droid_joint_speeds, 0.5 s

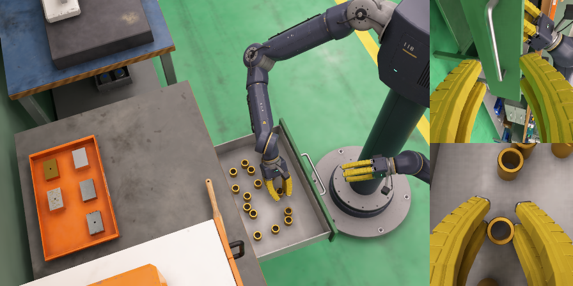R joints 32 45 -60 99 -130 54 -37, 545 -179 29, 27 54 -80, 89 -45 0, 27. L joints 20 38 -85 126 -25 -46 -6, 353 -29 104, 61 -72 -33, 29 -18 94, 41. Camera 1159 150 1726, -33 -35 -88, -64 76 -7

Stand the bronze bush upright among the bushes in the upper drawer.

[-0.01, -0.01, 0.00, -0.03, 0.01, -0.01, -0.02, 1.00, -0.02, 0.05, -0.01, 0.09, 0.01, -0.04, -0.02, 0.64]
